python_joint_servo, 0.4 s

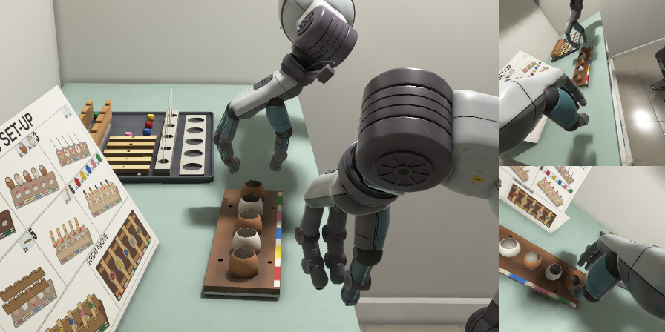R joints 79 46 -91 120 32 -87 98, 604 -132 94, -1 0 -100, 95 -32 0, 52, tips 21 22 153, 34 94 154, 9 94 155. L joints 48 54 -32 92 95 -82 -60, 638 349 141, 0 -1 -100, -15 99 0, 20, tips 21 -38 153, 30 -78 155, 6 -78 154. Torso joints 554. Base. Camera 923 974 559, -25 -89 -38, -96 26 2
right.servo_j([1.370, 0.800, -1.597, 2.098, 0.552, -1.523, 1.703])
right.gripper.move(0.052)
right.move_thumb(0.021, 0.022, 0.153)
right.move_index(0.034, 0.094, 0.154)
right.move_middle(0.009, 0.094, 0.155)
left.servo_j([0.830, 0.943, -0.565, 1.598, 1.649, -1.430, -1.054])
left.gripper.move(0.020)
left.move_thumb(0.021, -0.038, 0.153)
left.move_index(0.030, -0.078, 0.155)
left.move_middle(0.006, -0.078, 0.154)
torso.move(0.554)
base.move(0.000, 0.000, 0.000)

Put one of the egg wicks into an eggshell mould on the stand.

right.servo_j([1.373, 0.800, -1.594, 2.098, 0.558, -1.528, 1.700])
